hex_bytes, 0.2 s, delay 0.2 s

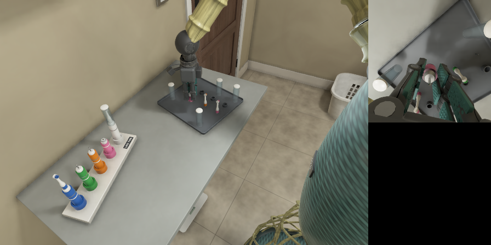R -18 624 762, 0 100 0, 18 0 98, 24. Base. Camera 724, -5 72 69, 100 7 0

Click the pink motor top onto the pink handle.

9556736F47F7808830FFF800800800
